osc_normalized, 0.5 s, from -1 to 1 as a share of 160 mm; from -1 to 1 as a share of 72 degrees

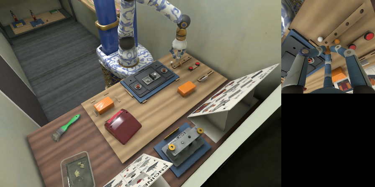R 347 199 856, 0 1 -100, 96 28 0, 13, tips 0 -15 146, 12 7 146, -13 7 146. Base. Camera 878 -520 1574, -49 37 -79, 63 78 -2

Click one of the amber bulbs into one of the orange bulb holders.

[0.000, -0.607, -0.016, -0.003, -0.004, -0.197, 1.00, 0.000, 0.000, 0.000, 0.000, 0.000, 0.000, 0.000, 0.000, 0.000, 0.000, 0.000, 0.000]
